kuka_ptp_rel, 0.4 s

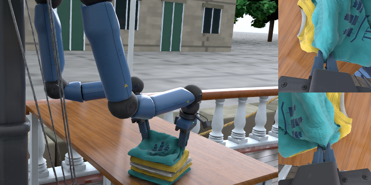R joints -6 12 85 13 -91 -109, 530 -118 148, 9 23 -97, 89 41 18, 7. L joints -28 -1 101 -1 -85 -35, 448 29 149, 25 -10 -96, -87 -47 -18, 10. Torso joints 841. Base. Camera -339 -1130 612, 53 83 -20, 85 -53 6

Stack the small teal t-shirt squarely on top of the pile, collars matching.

R: PTP_REL {A1 -0.17, A2 0.35, A3 -0.95, A4 -0.15, A5 0.46, A6 0.03}
R: GRIP(7.3)
L: PTP_REL {A1 0.19, A2 0.19, A3 -0.92, A4 0.05, A5 0.72, A6 -0.17}
L: GRIP(5.8)
